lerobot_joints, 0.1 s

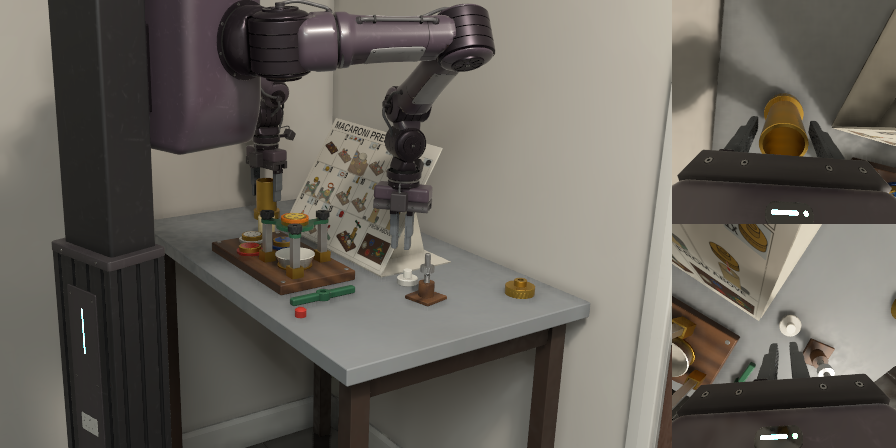R joints 95 39 -123 100 -59 -2 126, 456 -198 92, 0 0 -100, 39 -92 0, 16. L joints 83 24 -126 36 -59 26 106, 621 350 64, -1 0 -100, -9 -100 0, 73. Torso joints 754. Base. Camera -910 -1163 630, 74 61 -29, 64 -76 2
{"right_j1.pos": 94.7, "right_j2.pos": 39.4, "right_j3.pos": -123.4, "right_j4.pos": 100.2, "right_j5.pos": -59.3, "right_j6.pos": -1.7, "right_j7.pos": 126.1, "right_grip.pos": 14, "left_j1.pos": 82.7, "left_j2.pos": 24.0, "left_j3.pos": -126.1, "left_j4.pos": 35.9, "left_j5.pos": -59.1, "left_j6.pos": 26.1, "left_j7.pos": 106.3, "left_grip.pos": 66, "t1.pos": 753.8, "forward.pos": 0.0, "left.pos": 0.0, "turn_left.pos": 0.0}

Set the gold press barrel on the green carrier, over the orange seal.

{"right_j1.pos": 94.8, "right_j2.pos": 39.4, "right_j3.pos": -123.3, "right_j4.pos": 100.2, "right_j5.pos": -59.3, "right_j6.pos": -1.7, "right_j7.pos": 126.2, "right_grip.pos": 14, "left_j1.pos": 82.3, "left_j2.pos": 23.6, "left_j3.pos": -126.3, "left_j4.pos": 35.1, "left_j5.pos": -58.7, "left_j6.pos": 26.4, "left_j7.pos": 106.3, "left_grip.pos": 66, "t1.pos": 753.8, "forward.pos": 0.0, "left.pos": 0.0, "turn_left.pos": 0.0}
